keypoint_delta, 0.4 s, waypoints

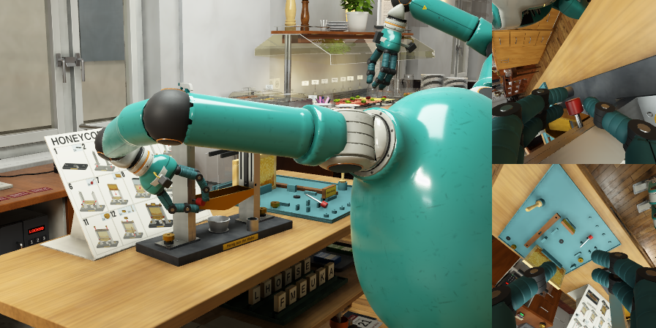R 364 113 1802, -28 95 11, 26 18 -95, 38, tips 0 -28 145, 12 27 147, -12 27 147. L -106 352 1373, 73 60 32, -60 79 -12, 19, tips 0 19 146, 12 -15 145, -12 -19 147. Base. Camera 480, 0 19 98, 100 0 0

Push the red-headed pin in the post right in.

R500500500499499504501501495t500500500i500500500m500500500 L503500497497504499503496500t500503500i500496502m500499500
